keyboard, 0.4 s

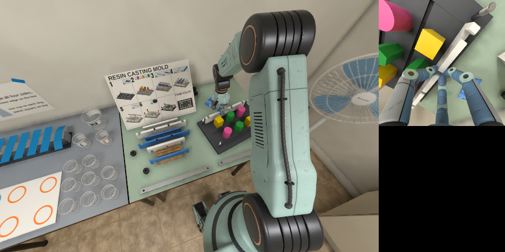R 171 647 522, 11 99 -6, -51 10 86, 3, tips 0 -15 146, 4 5 145, -6 5 144. Base. Camera 1515, 0 84 54, 100 0 0

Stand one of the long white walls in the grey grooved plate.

> f7 w1 q1 z19
